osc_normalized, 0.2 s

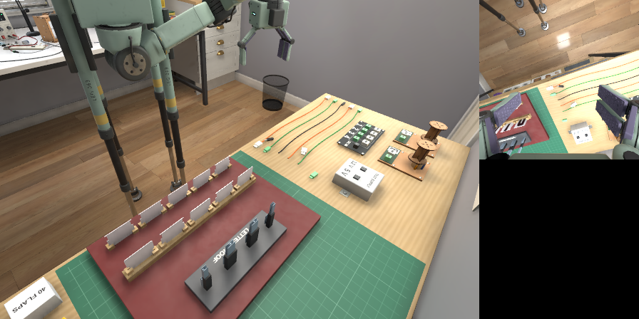R 502 329 232, 1 0 -100, 0 100 0, 120. Base. Camera 1100 -68 487, -65 37 -66, 46 89 4

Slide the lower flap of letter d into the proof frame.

[0.000, 0.000, 0.000, 0.000, 0.000, 0.000, -1.00, 0.241, 0.000, 0.000]
